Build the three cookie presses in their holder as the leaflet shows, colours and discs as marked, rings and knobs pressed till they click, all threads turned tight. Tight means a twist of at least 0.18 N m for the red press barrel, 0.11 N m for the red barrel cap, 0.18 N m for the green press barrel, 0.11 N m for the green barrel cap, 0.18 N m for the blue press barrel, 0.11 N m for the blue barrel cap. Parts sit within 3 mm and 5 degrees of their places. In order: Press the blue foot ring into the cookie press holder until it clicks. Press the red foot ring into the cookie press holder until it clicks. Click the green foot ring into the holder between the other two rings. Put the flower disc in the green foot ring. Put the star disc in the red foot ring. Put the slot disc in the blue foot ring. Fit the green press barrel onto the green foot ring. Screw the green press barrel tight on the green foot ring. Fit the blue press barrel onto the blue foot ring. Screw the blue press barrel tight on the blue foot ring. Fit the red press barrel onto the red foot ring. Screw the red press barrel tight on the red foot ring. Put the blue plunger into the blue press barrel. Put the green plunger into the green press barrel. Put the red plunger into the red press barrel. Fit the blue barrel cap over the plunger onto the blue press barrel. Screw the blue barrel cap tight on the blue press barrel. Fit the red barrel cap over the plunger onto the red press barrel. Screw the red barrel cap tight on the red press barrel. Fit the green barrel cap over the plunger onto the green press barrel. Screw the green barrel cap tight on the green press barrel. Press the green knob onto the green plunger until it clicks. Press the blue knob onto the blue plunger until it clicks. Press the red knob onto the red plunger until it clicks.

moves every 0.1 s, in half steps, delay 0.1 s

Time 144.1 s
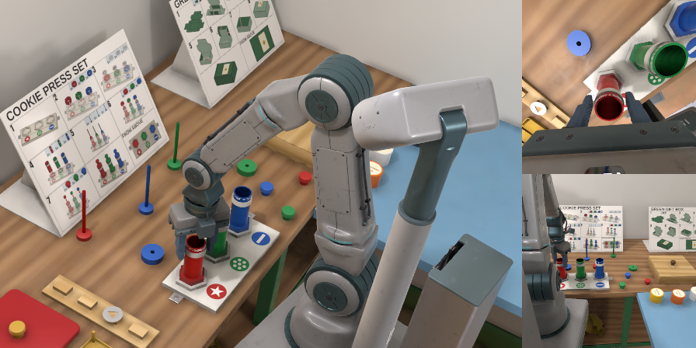C540 R509818553500600500587500549053e555690525

R500500500498398499500
R500500500500398500500
R500502500500398500500
R500500500500400500500
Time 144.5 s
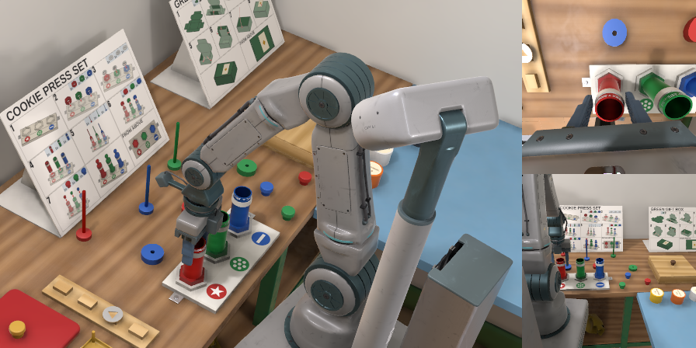C540 R509818553500600500533500594053e556690526

R500500500501400498500
R500500500500398500500
R500500500500398500500
R502500501500398500500
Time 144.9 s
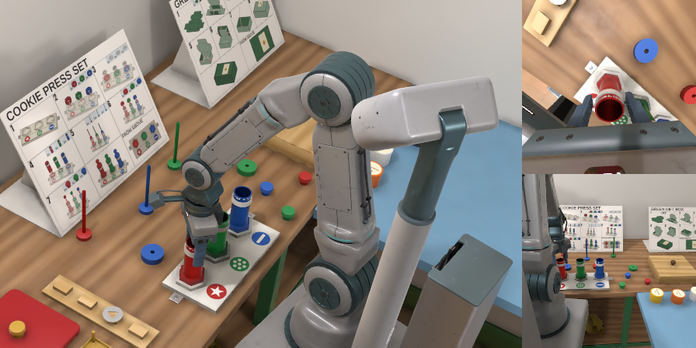C540 R509818553500600500463500593053e556690527

R500500500500398500500
R500500500500400500500
R500500500500400500500
R500500500500398500500
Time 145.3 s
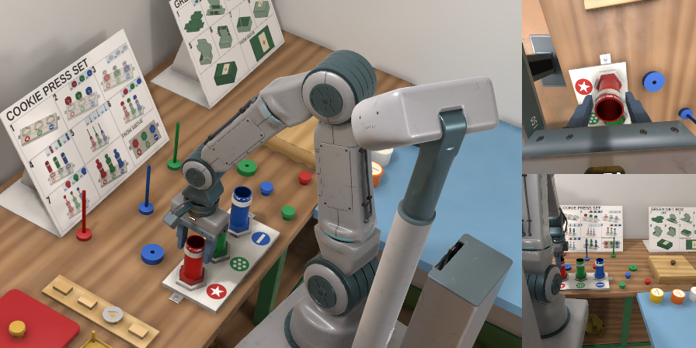C540 R509818553500600500411500546053e557690529

R500500500500398500500
R500500500500400500500
R500500500500406500500
R500500500500438500500
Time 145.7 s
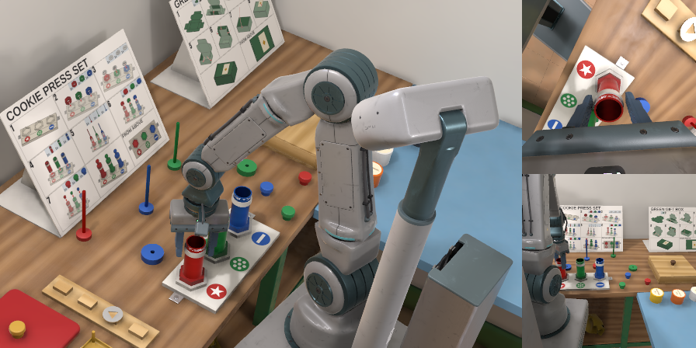C540 R509818553500600500405500469053e558690530

hold
R500500500500496500500
hold
R500500500500500500496
R502502501
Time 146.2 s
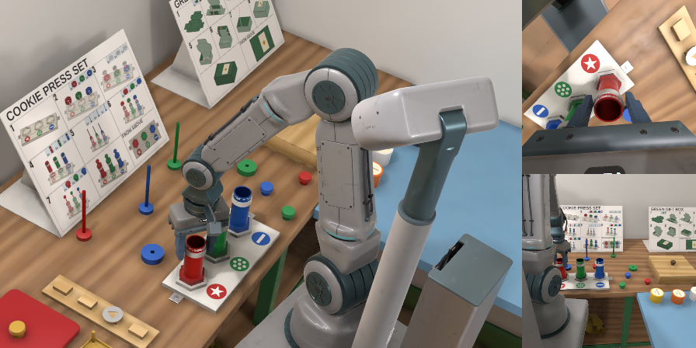C540 R509818553500600500409500458053e558690531

R501504503500500500480
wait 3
R500504500
hold
R500506500
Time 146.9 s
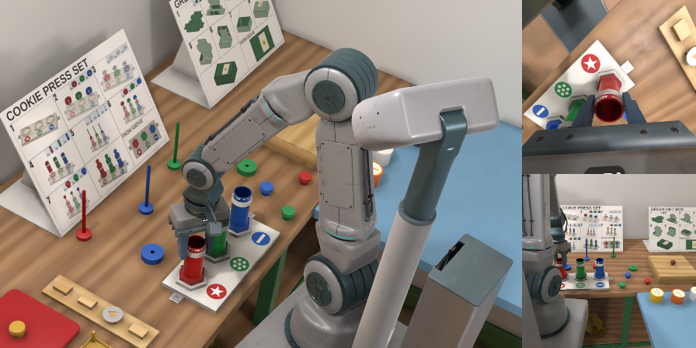C540 R509819553500600500409500458043e558690531

hold
R500506500500508500500
R500504500500540500500
R500504500500576500500
R500506500500596500500
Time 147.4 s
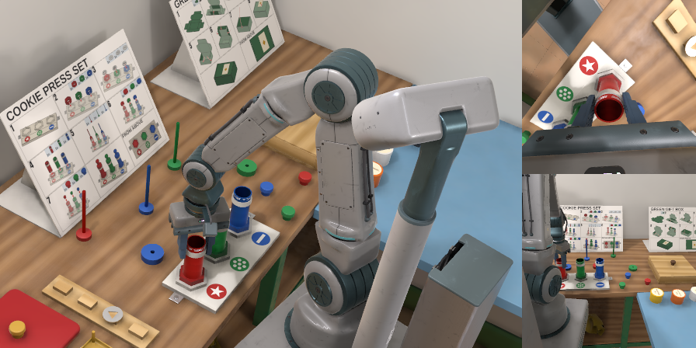C540 R509819553500600500402500483043e558690530

R500506500500600500500
R500504500500602500500
R502504501500602500500
R502504501500602500500
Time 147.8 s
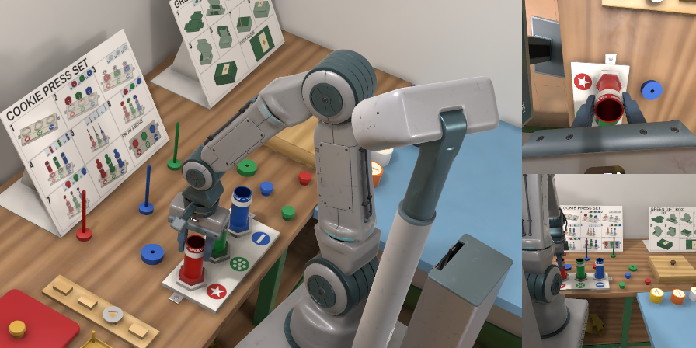C540 R509819553500600500410500543043e557690529

R502506501500602500500
R502506501500602500500
R502504501500602500500
R502504501500602500500
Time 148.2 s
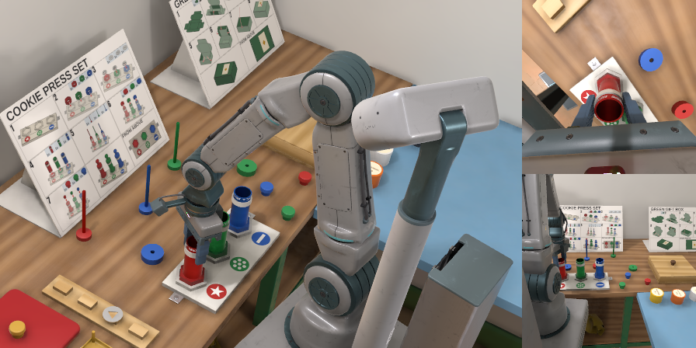C540 R509819553500600500467500594043e556690528

R502506501500602500500
R502506501500602500500
R500504500500602500500
R500504500500602500500
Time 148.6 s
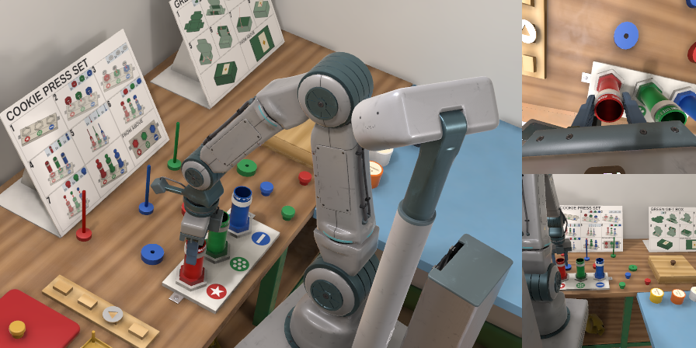C540 R509819553500600500536500593043e555690526

R500506500500602500500
R501506498500602500500
R501504498500602500500
R501504498500602500500
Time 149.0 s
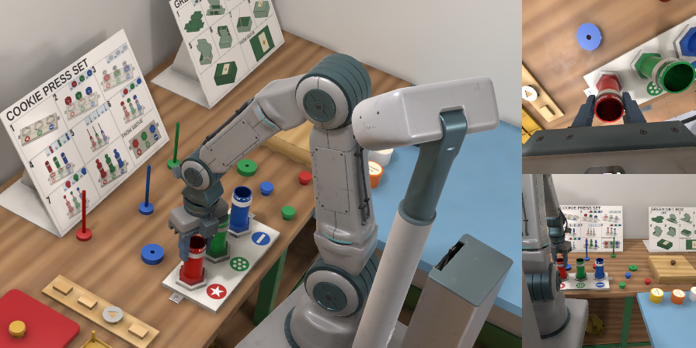C540 R509819553500600500588500547043e554690525

R501506498500602500500
R501506498500602500500
R500506500500602500500
R500504500500602500500
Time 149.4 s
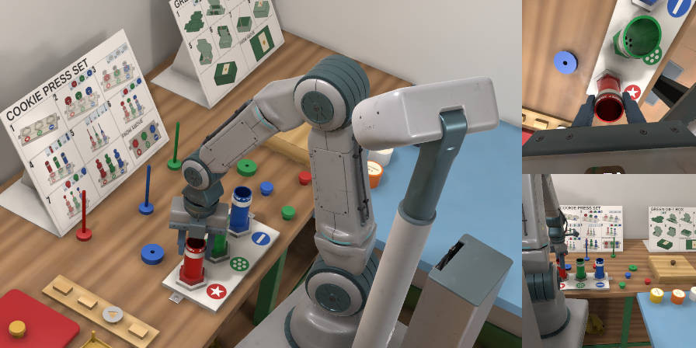C540 R509819553500600500598500478043e554690524

R500504500500602500500
R500506500500602500500
R500506500500602500500
R500506500500602500500
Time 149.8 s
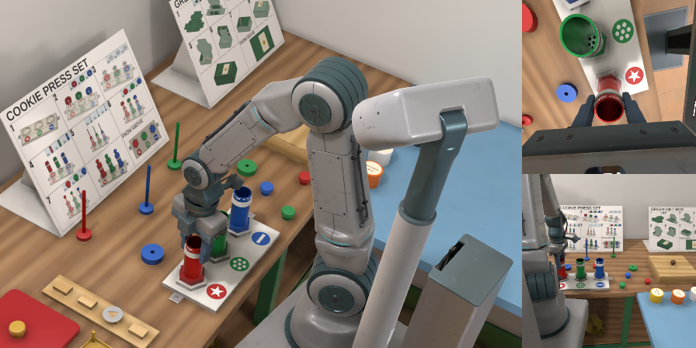C540 R509819553500600499560499420043e553690523

R500504500500594500500
R500504500500578500500
R500504500500554500500
R498504499500528500500
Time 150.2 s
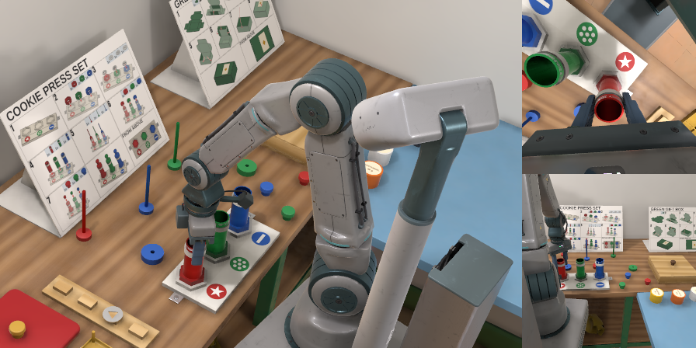C540 R509819553500600499510499401043e552690521

hold
hold
R500504500500502500510
hold
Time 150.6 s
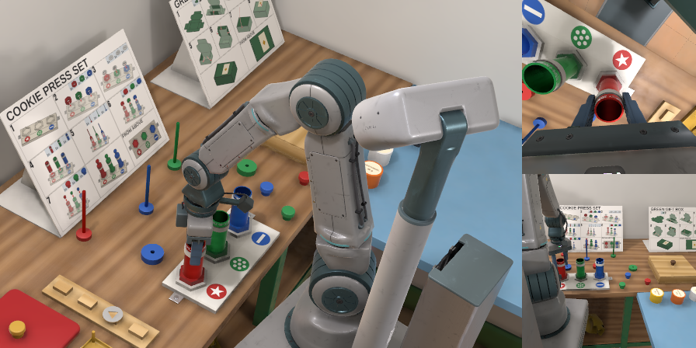C540 R509819553500600499506499400053e552690521

hold
hold
R500500500500498500500
R497498501500486500500
R497494501502470501500
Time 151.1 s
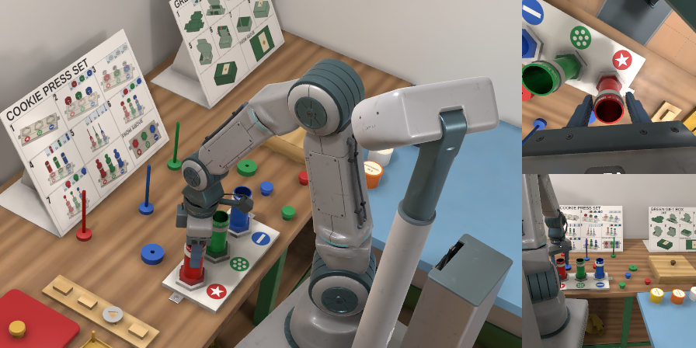C540 R509820553500600499506499400053e551691522

R500494500502442501500
R502498501500416500500
R500500500500402500500
R499500502500400500500
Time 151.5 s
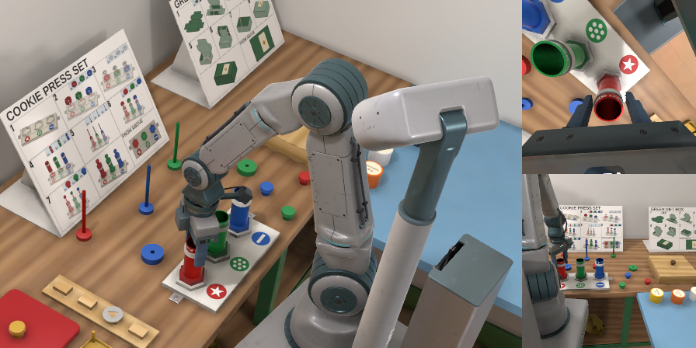C540 R509819553500600500550500413053e553690522

R500500500500400500500
R500500500500398500500
R500500500500398500500
R500500500500398500500
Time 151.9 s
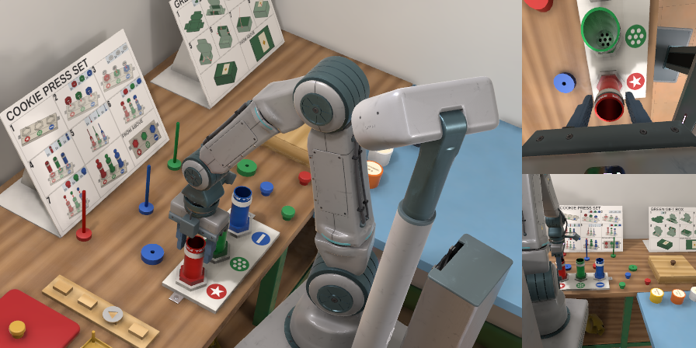C540 R509819553500600500595500468053e554690524

R500500500501398498500
R500500500501398498500
R500500500500398500500
R500500500500400500500
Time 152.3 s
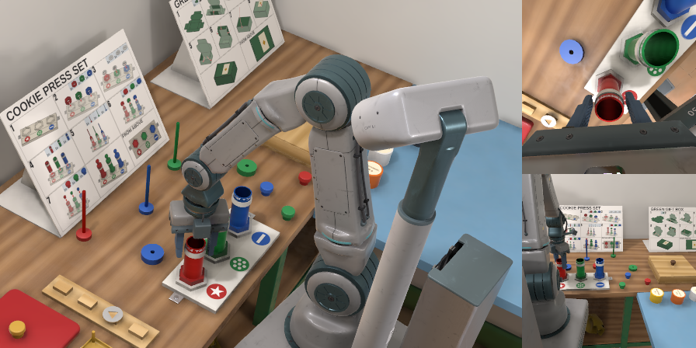C540 R509819553500600500592500538053e555690525

R500500500500400500500
R500500500501398498500
R502500501501398498500
R500500500500398500500
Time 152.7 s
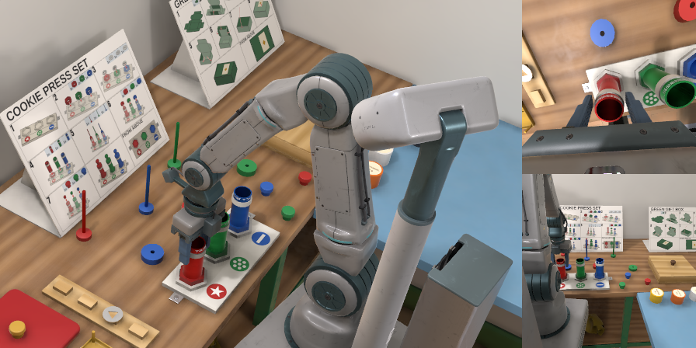C540 R509819553500600500553500585053e555690526

R500500500498398499500
R500500500500398500500
R500500500500398500500
R500500500500400500500
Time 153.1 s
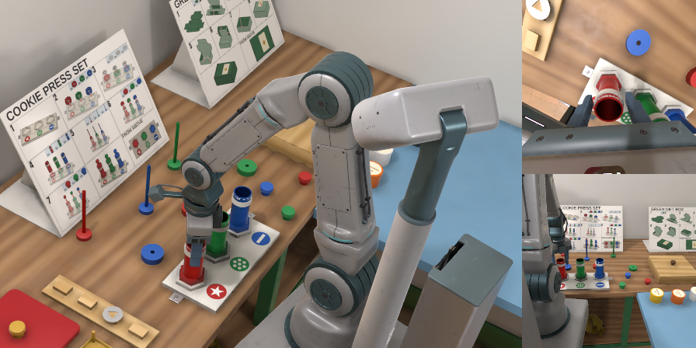C540 R509819553500600500475500597053e556690528

R500500500500400500500
R500500500500398500500
R500500500500398500500
R500500500500398500500
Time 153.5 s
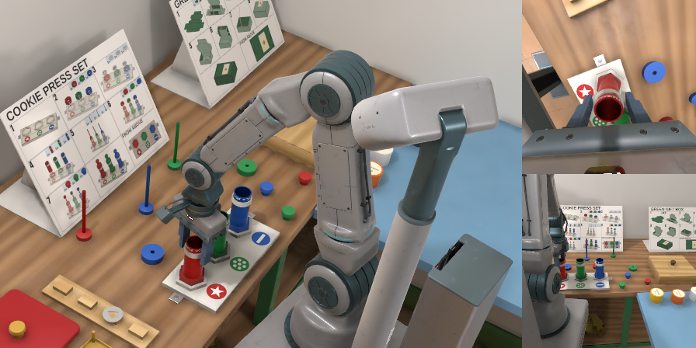C540 R509819553500600500417500556053e557690529

R500500500500398500500
R502500501500398500500
R500500500500400500500
R500500500500414500500
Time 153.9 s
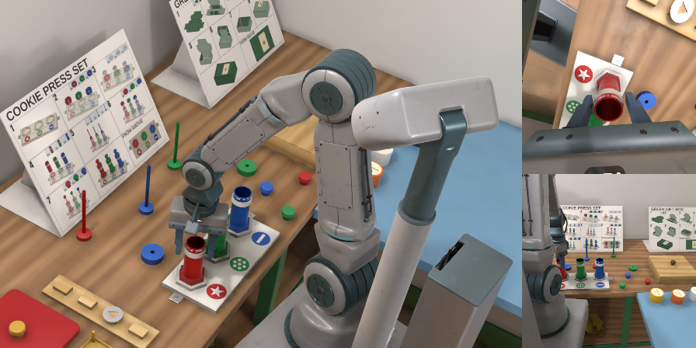C540 R509819553500600500400500497053e557690530

R500500500500450500500
hold
hold
R500500500500500500478
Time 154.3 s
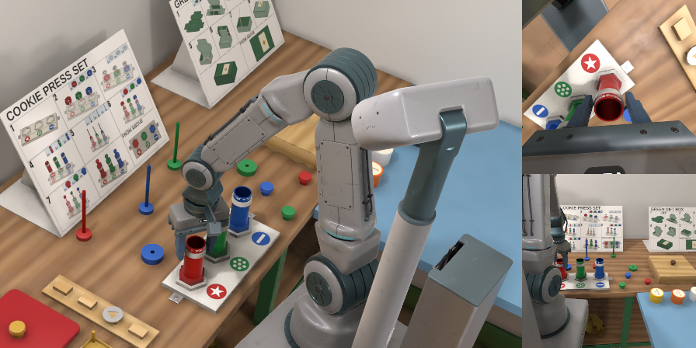C540 R509819553500600500409500458053e558690531

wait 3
R500502500
R500504500
R500508500
hold
R500506500500504500500
